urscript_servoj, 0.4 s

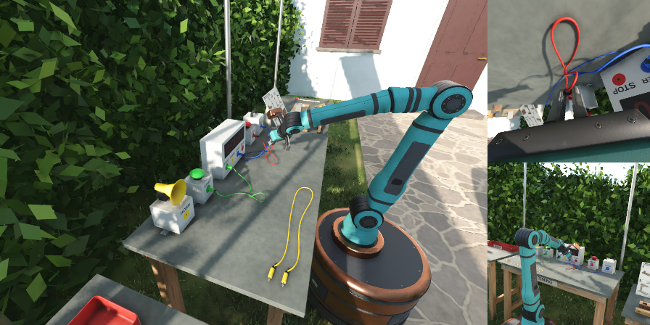R joints -10 -16 126 -44 48 73, 587 -21 94, 52 -43 -74, 63 78 -1, 13. Camera 291 1038 618, 34 -79 -51, -91 -41 1
servoj([-0.1807, -0.2707, 2.1910, -0.7614, 0.8453, 1.2721])
rq_move(224)

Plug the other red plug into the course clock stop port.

servoj([-0.1508, -0.2858, 2.2346, -0.6973, 0.5562, 0.9733])
rq_move(255)
